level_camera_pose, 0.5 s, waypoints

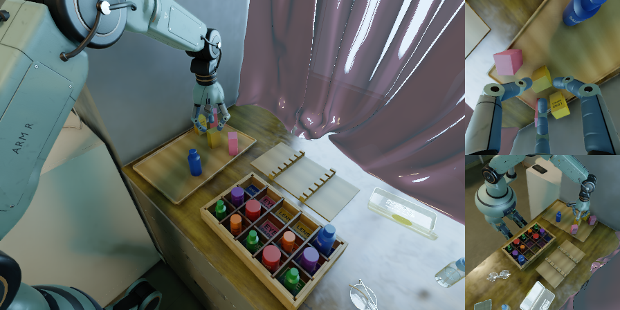R -80 476 658, 1 100 0, -90 1 43, 40, tips 0 -28 146, 24 14 146, -24 14 147. Base. Camera 573, -2 68 73, 100 3 0
R480619415501600500410501543040t500500500i500500500m500500500 B500500500

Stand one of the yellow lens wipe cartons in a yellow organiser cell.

R480626415500600500410500543029t500506500i496498500m504497500
